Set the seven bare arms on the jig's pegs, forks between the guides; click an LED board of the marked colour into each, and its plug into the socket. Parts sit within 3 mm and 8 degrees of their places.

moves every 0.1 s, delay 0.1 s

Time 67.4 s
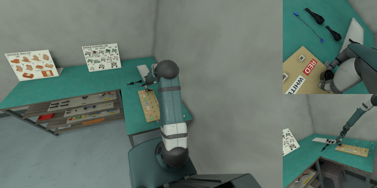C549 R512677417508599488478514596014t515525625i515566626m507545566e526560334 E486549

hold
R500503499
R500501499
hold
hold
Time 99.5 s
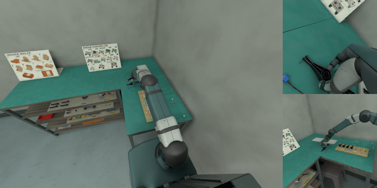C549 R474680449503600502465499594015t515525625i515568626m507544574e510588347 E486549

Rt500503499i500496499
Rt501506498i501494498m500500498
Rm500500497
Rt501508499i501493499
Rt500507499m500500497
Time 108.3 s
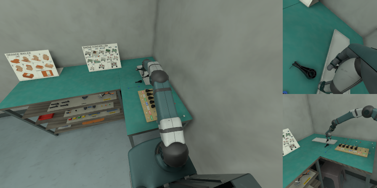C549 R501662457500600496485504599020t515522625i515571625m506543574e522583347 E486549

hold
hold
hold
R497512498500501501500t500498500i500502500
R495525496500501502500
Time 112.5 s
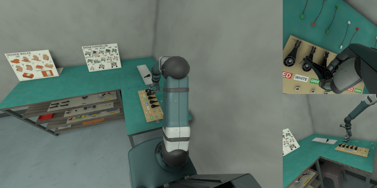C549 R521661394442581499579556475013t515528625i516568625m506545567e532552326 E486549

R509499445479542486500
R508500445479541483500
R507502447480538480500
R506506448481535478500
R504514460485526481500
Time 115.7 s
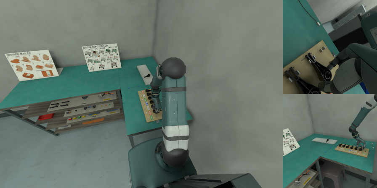C549 R529678357479598498535506407019t515523625i515571625m506544571e531555329 E486549

Rm500500502
R500499500
R500490500m500500502
R500480501500499501500
R500475506502496503500
R500476515505491507500
R500484531510480515500
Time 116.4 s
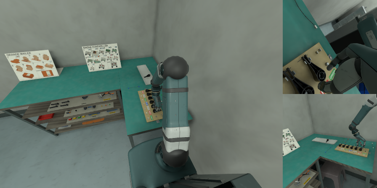C549 R529671359477597499537508408019t515522625i515571625m506543574e531551325 E486549

R501493546516469520500
R501498555519462521500
R501499556520459518500
R500499556520458514500
R499498556520457511500
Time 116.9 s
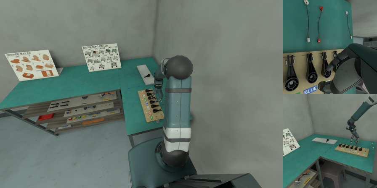C549 R528666384445583500574549453019t515522625i515571625m506543574e535552326 E486549

R498498556520456507500
R498498555520455504500
R498498555520455501500
R497497555520455498500
R496497553519456495500
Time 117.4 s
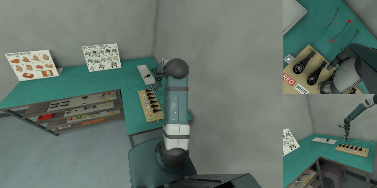C549 R526664413445581480573558536019t515522625i515571625m506543574e535560334 E486549

R495497552519456492500
R494497552519456490500
R493497551519457487500
R493498550519458485500
R493498549519459482500
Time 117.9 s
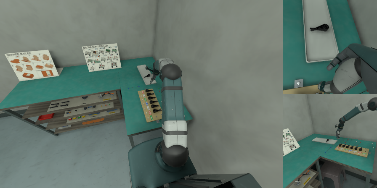C549 R525663439480595477525527593019t515522625i515571625m506543574e533572343 E486549

R494498549520460480500
R493498548520462478500
R493499547520463475500
R494500547520465473500
R495501547520467471500
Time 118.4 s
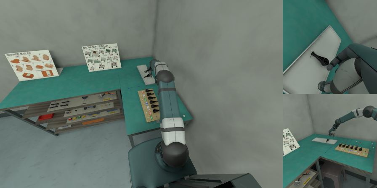C549 R523661466525596513460497592019t515522625i515571625m506543574e530588350 E486549

R495502544520471471500
R496502536517477475500
R497502526513484481500
R498501514507492489500
hold
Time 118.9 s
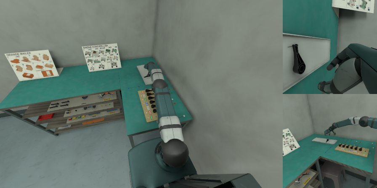C549 R522661485547572551427499568019t515522625i515571625m506543574e528605354 E486549

hold
hold
R500513498499501501500t500498500i499503500
R499526495498502502500
R499535493498502503500i500502500
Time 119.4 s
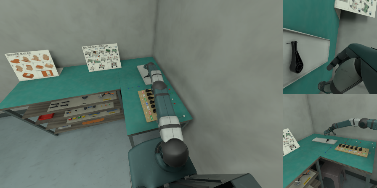C549 R522664486547571553425500567021t515522625i515572625m506543574e528608355 E486549

R499535493498502503500
R500530495
R500524498
R500513500
hold
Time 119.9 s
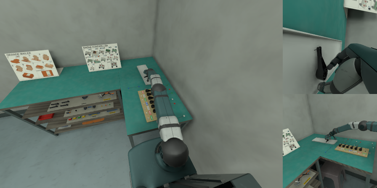C549 R522680483546573550427500568022t515521625i515573626m506543574e528615355 E486549

R500499500
hold
Rt501506500i500495500
hold
Rt501506500i500495500
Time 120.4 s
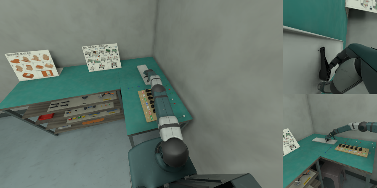C549 R522680483546573550427499568019t515523625i515571626m506543574e528615355 E486549

R500500500t500505500i500494500
Rt500501500i500498500
Rt500505499i500495499m500500498
Rt500505498i500495498m500500497
Rt500508498i500493498m500500497
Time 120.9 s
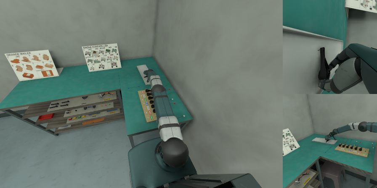C549 R522680483546573550427499568014t515526625i515568626m506543573e528615355 E486549

Rm500500497
Rt500507499i501493499m500500497
Rm500500497
R500498500
R500486500m500500498
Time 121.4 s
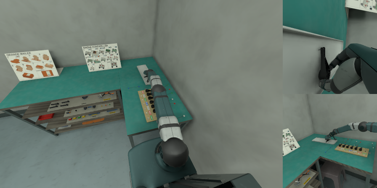C549 R522680483546573550427499568013t515527625i515568626m506544569e528615355 E486549

R500473499499501501500
R501460493496503504500
R502456485492507508500
R504464469486516516500
R506481455479525523500
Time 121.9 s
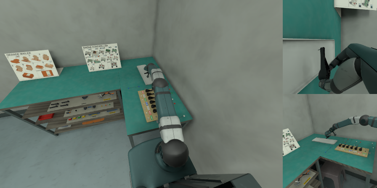C549 R522662476541584536435499576013t515527625i515568626m506544567e529594352 E486549

R508492448476530525500
R508498446475534524500
R507500446475536521500
R508500446475538519500
R508501445476539516500
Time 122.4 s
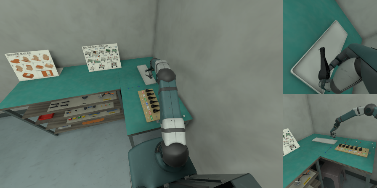C549 R525661449511598485482517597013t515527625i515568626m506544567e531578346 E486549

R508502445476540513500
R508502444476541510500
R508502444476541507500
R507502443476542504500
R507502442476542501500
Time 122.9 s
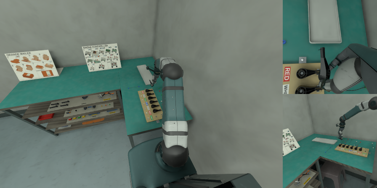C549 R528661416465581453546558567013t515527625i515568626m506544567e535565338 E486549

R506502441476542497500
R506502440475541494500
R504502440475540491500
R503501440475539488500
R502501440475538484500
